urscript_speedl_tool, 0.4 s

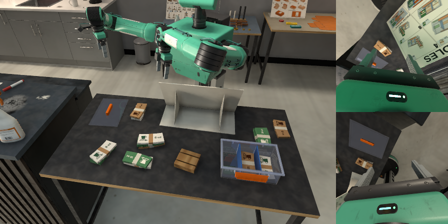R -395 570 1252, -1 100 1, -45 -1 89, 110. L -48 628 1091, -13 99 -8, 43 -2 -90, 87. Base. Camera 893, -2 64 77, 100 2 0

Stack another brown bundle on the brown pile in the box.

speedl(in_tool([0.000, 0.000, 0.000, 0.00, 0.00, 0.00]), a=5) # right
rq_move(0) # right
speedl(in_tool([-0.105, -0.141, 0.225, -0.22, -0.08, -1.08]), a=5) # left
rq_move(54) # left
set_base([0.000, 0.000, 0.000])
